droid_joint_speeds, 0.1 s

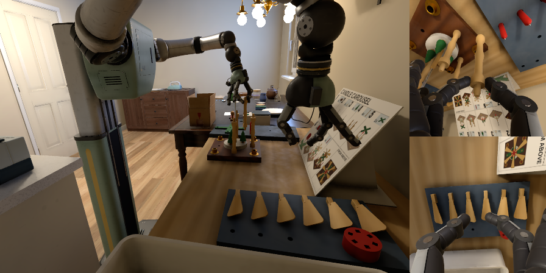R joints 119 49 -131 77 -70 29 128, 595 -410 203, 3 15 -99, 98 -20 0, 21, tips 0 -20 145, 23 100 132, 0 19 147, -23 99 132. L joints 101 50 -97 112 -65 5 8, 550 141 213, 21 -35 -91, 84 54 -2, 17, tips 0 18 145, 23 -82 143, 0 -17 147, -23 -83 143. Torso joints 743. Base. Camera 389 -868 371, -4 95 -32, 100 3 -5

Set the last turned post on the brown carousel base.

[0.00, 0.00, 0.00, -0.01, 0.00, 0.00, 0.00, 0.83, 0.000, 0.000, 0.000, 0.000, 0.000, 0.000, 0.000, 0.000, 0.000, 0.000, 0.000, 0.000, -0.02, 0.28, 0.11, 0.69, -0.04, 0.10, -0.19, 0.98, 0.000, 0.000, 0.000, 0.000, 0.000, 0.000, 0.000, 0.000, 0.000, 0.000, 0.000, 0.000, 0.000, 0.000, 0.000, 0.00]
